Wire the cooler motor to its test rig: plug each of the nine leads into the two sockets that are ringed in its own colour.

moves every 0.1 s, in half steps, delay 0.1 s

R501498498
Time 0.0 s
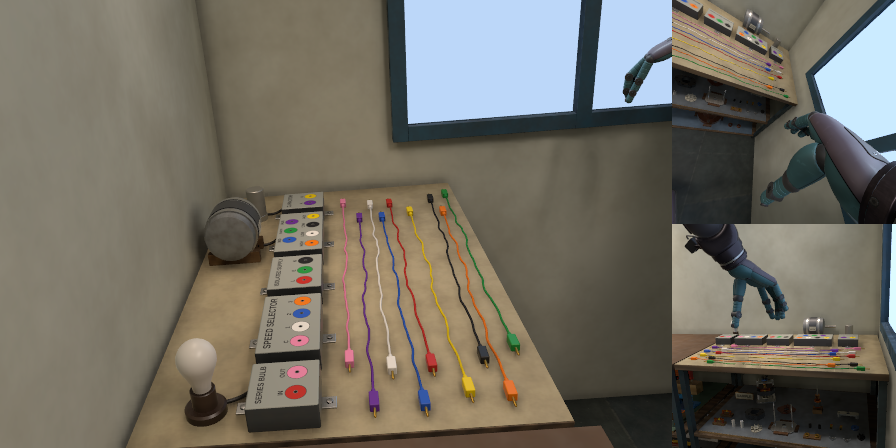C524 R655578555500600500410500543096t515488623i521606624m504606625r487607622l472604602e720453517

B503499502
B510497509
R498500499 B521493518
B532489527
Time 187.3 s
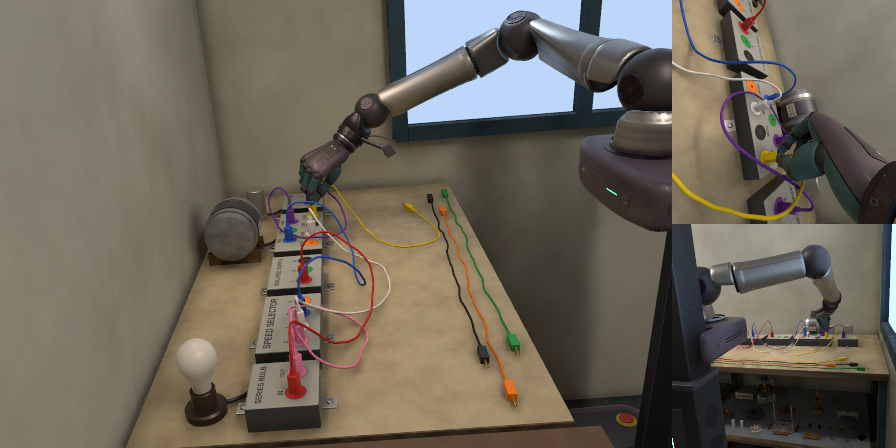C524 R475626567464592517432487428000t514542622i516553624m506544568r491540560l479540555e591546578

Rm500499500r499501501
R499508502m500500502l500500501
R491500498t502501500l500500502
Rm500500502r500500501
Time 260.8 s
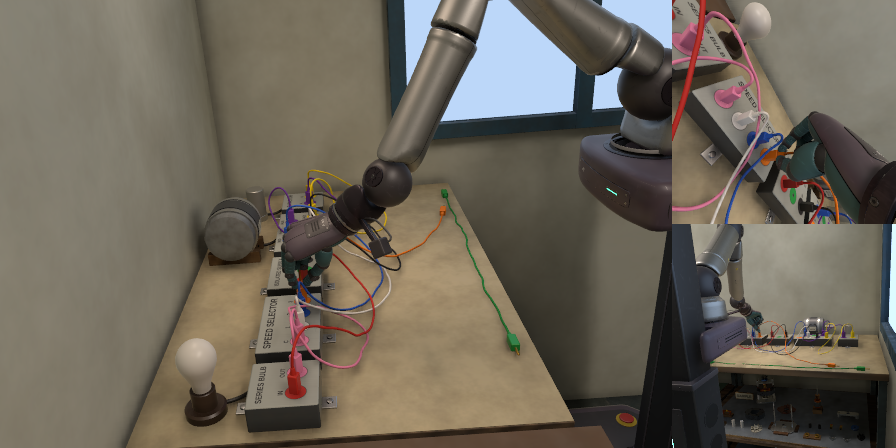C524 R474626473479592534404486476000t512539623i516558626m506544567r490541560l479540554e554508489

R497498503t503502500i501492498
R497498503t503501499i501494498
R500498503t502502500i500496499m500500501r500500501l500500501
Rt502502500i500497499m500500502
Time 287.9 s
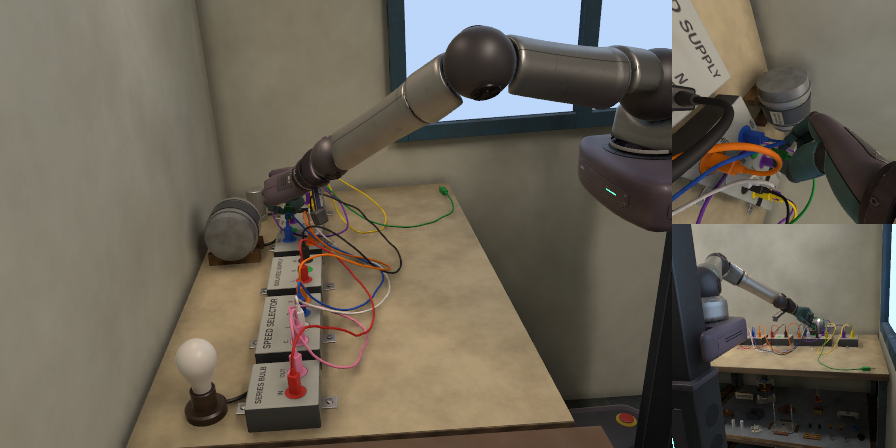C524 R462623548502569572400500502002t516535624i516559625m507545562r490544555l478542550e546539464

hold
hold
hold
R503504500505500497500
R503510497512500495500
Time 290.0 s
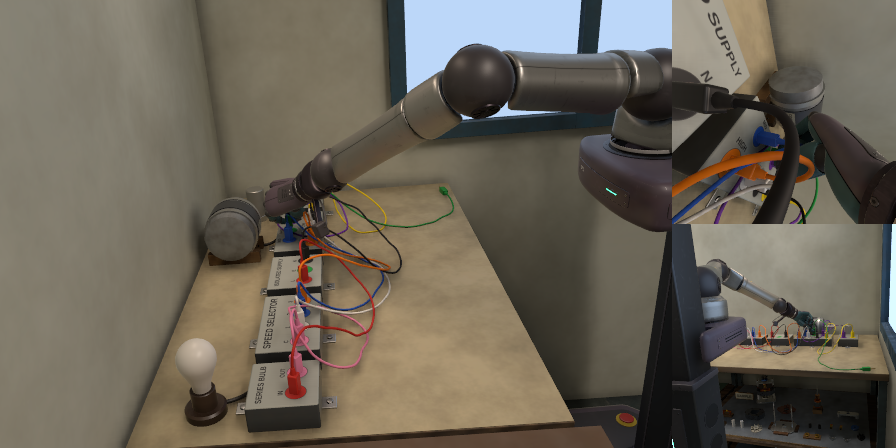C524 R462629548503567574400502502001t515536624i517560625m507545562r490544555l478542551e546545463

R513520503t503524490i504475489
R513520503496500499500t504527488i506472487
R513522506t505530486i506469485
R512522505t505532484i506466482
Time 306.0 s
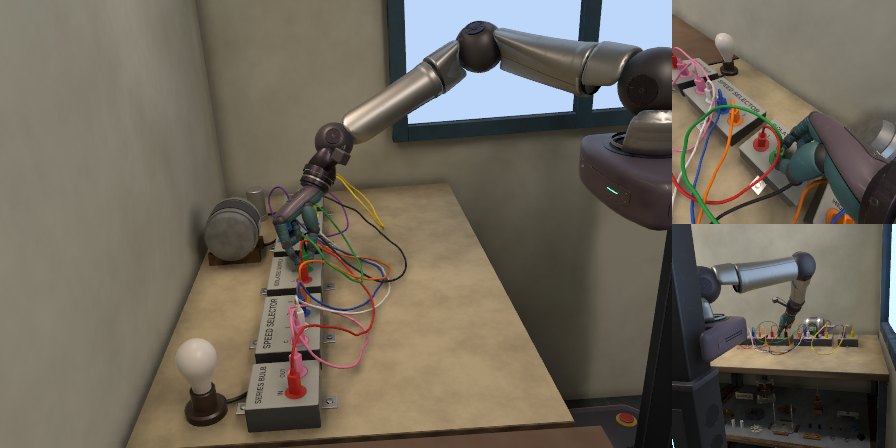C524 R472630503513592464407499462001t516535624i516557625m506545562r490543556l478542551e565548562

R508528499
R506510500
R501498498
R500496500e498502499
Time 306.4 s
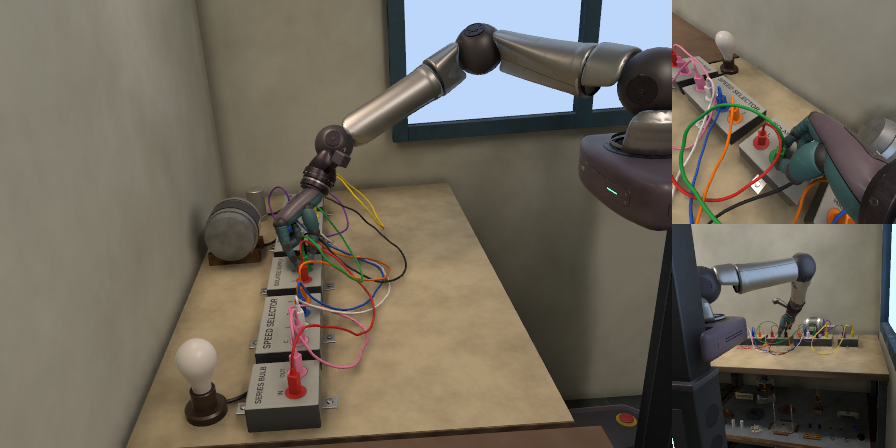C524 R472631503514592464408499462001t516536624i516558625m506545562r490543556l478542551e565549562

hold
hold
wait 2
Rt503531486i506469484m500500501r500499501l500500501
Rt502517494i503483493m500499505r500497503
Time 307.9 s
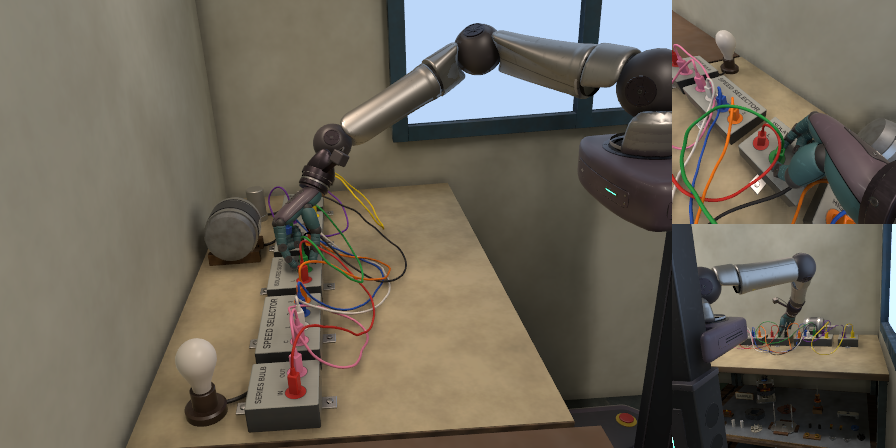C524 R472631503515592465408500461012t515528624i515566625m507544573r490540566l479539560e565549562

R499440526500502500500
R505414536497506500500
R519396545494512500500
R535388551490518499500
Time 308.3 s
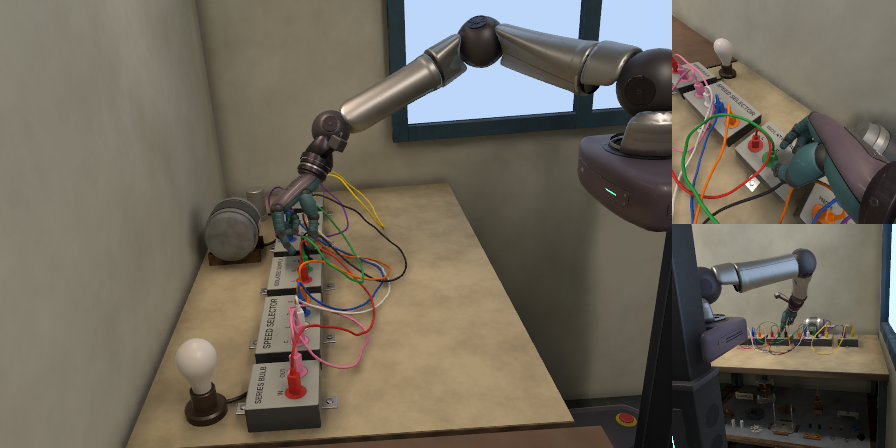C524 R472623507514592464407500462011t515528624i515565625m507544574r490540566l479539560e567544563

R552390556487524499500e591432542
R571400562484530500500
R585414566482532500500
R598432570482534500500
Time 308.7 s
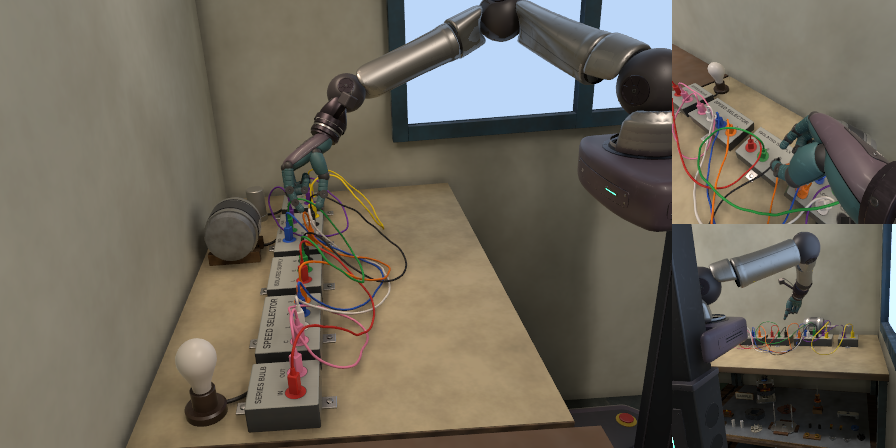C524 R478606516509590457403498474011t515528624i515565625m507544574r490540566l479539560e580533569

R608448570482534500500
R616468571483534498500
R618484571483534498500
R618504571483532498500
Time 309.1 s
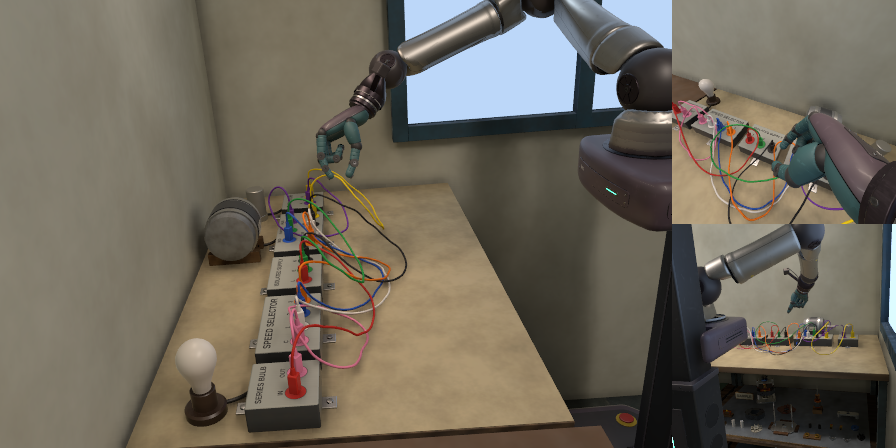C524 R492596526501586449400496491011t515528624i515565625m507544574r490540566l479539560e603524575

R617522570480532499500
R611538564482532500500
R597552556482534500500
R578556544484532500500
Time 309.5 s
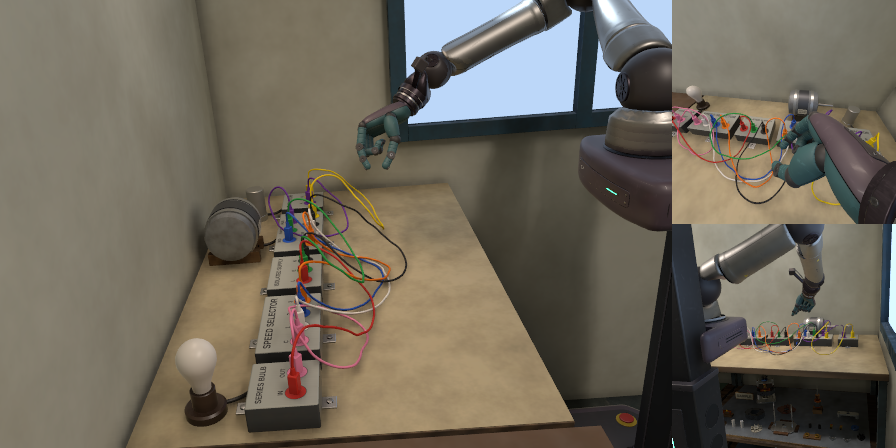C524 R512598539490579440401497513011t515528624i515565625m507544574r490540566l479539560e626525579

R553554530486526498500
R534542519489520498500
R516528509493512499500
hold
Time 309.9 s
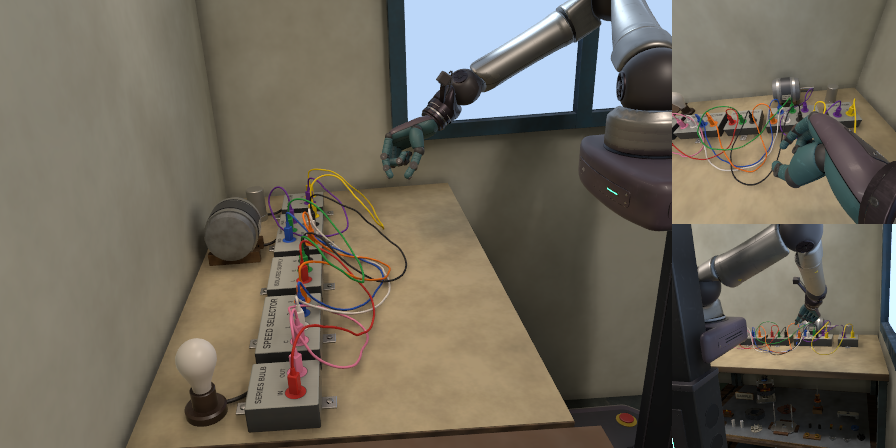C524 R522605545481574436404499528011t515528624i515565625m507544574r490540566l479539560e638531580

R503504500
hold
hold
hold
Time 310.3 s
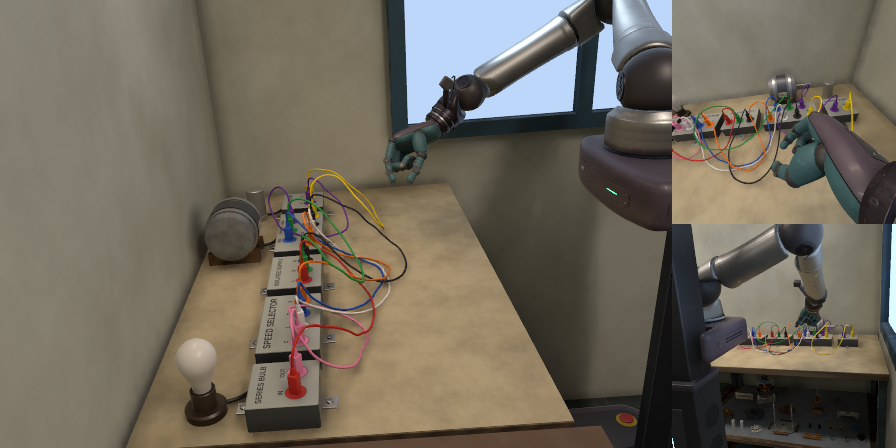C524 R523608546479573435405500531011t515528624i515565625m507544574r490540566l479539560e639532580

hold
hold
hold
hold
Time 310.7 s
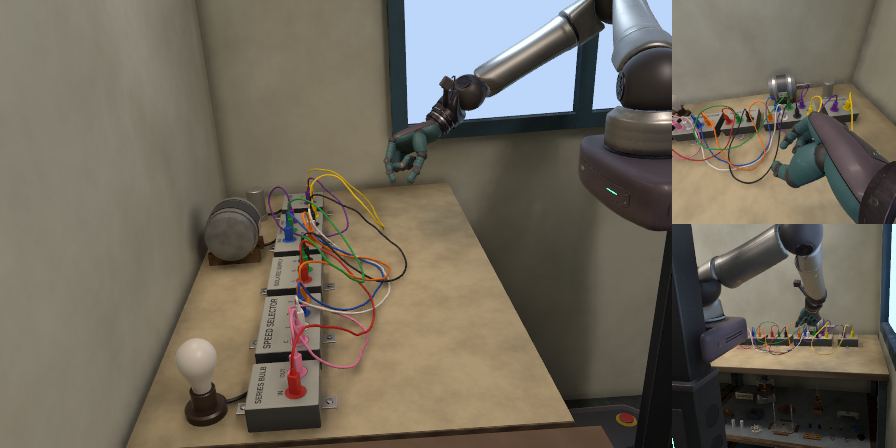C524 R523608546479573435405500531011t515528624i515565625m507544574r490540566l479539560e639532580

hold
hold
hold
hold
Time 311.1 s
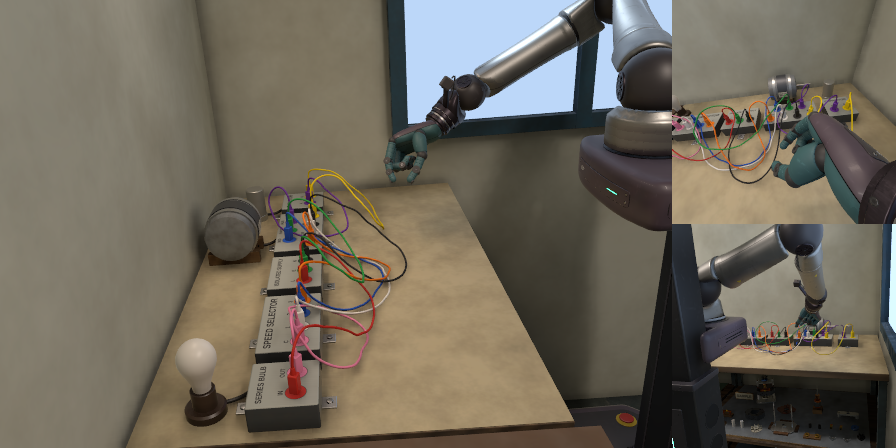C524 R523608546479573435405500531011t515528624i515565625m507544574r490540566l479539560e639532580

done
